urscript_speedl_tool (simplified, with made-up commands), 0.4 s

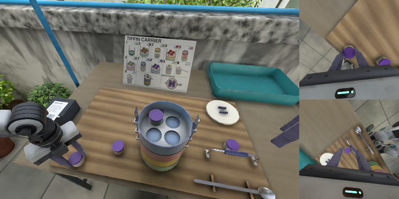R 373 323 170, 0 100 0, -82 0 -58, 55. L -283 503 171, 0 100 0, 71 0 70, 46. Base. Camera 547, 0 72 69, 100 0 0

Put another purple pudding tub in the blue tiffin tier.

right: speedl(in_tool([0.000, 0.000, 0.000, 0.00, 0.00, 0.00]), a=5)
right: rq_move(145)
left: speedl(in_tool([-0.054, 0.044, -0.179, 0.00, 0.00, 0.00]), a=5)
left: rq_move(171)
set_base([0.000, 0.000, 0.000])
